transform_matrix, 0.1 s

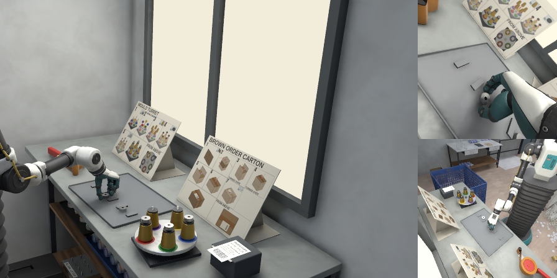R 513 -256 20, 0 0 -100, 100 -9 0, 39, tips 15 20 125, 24 74 125, 6 74 125, -10 40 66, -22 39 60. Base. Camera -827 -1286 827, 87 38 -31, 42 -90 7
matrix: 0.086 0.996 -0.003 0.513 0.996 -0.086 0.000 -0.256 0.000 -0.003 -1.000 0.020; gripper: 0.039; thumb: 0.015 0.020 0.125; index: 0.024 0.074 0.125; middle: 0.006 0.074 0.125; ring: -0.010 0.040 0.066; little: -0.022 0.039 0.060
base: 0.000 0.000 0.000

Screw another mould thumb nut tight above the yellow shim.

matrix: 0.086 0.996 -0.003 0.512 0.996 -0.086 0.000 -0.256 0.000 -0.003 -1.000 0.020; gripper: 0.029; thumb: 0.015 0.026 0.125; index: 0.024 0.070 0.125; middle: 0.006 0.069 0.125; little: -0.021 0.039 0.059
